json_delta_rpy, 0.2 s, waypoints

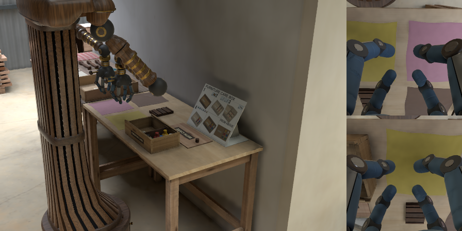R 328 53 1038, 0 -1 -100, 71 71 -1, 49, tips 0 -34 179, 35 0 179, 0 35 179, -34 0 179. L 318 278 1038, 0 0 -100, -71 70 0, 50, tips 0 35 179, 35 0 178, 0 -35 179, -35 0 178. Base. Camera -842 -2361 2045, 50 77 -39, 84 -54 1

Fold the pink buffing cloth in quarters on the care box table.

{"right": {"position": {"x": 0.0, "y": 0.1, "z": 0.0}, "thumb": {"thumb_x": 0.0, "thumb_y": 0.7, "thumb_z": 0.0}, "index": {"index_x": 0.1, "index_y": 0.0, "index_z": 0.0}, "middle": {"middle_x": -0.4, "middle_y": -0.7, "middle_z": 0.1}, "ring": {"ring_x": 0.2, "ring_y": 0.0, "ring_z": 0.6}}, "left": {"thumb": {"thumb_x": 0.0, "thumb_y": -0.3, "thumb_z": 0.0}, "index": {"index_x": -0.6, "index_y": -0.3, "index_z": 0.0}, "middle": {"middle_x": 0.0, "middle_y": 0.5, "middle_z": 0.0}, "ring": {"ring_x": 0.5, "ring_y": 0.0, "ring_z": 0.0}}, "base": {"forward": 1.0, "left": 51.1, "turn_left": 0.0}}
